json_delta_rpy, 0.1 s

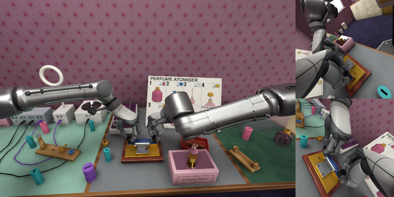R 599 -58 889, 0 0 -100, 91 42 0, 17, tips 16 33 134, 25 67 135, 7 66 135, -11 47 60. L 600 57 889, 1 0 -100, 26 97 0, 17, tips 16 -33 134, 26 -67 135, 7 -66 135, -11 -46 60. Base. Camera 148 -4 1300, 89 -4 -45, -5 -100 0

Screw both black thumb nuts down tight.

{"right": {"position": {"x": -0.1, "y": -0.5, "z": 0.0}, "rotation": {"roll": 0.2, "pitch": 0.3, "yaw": -11.4}, "grip": 0.03}, "left": {"position": {"x": -0.6, "y": -0.3, "z": 0.1}, "rotation": {"roll": 0.3, "pitch": 0.0, "yaw": -11.4}, "grip": 0.02}}
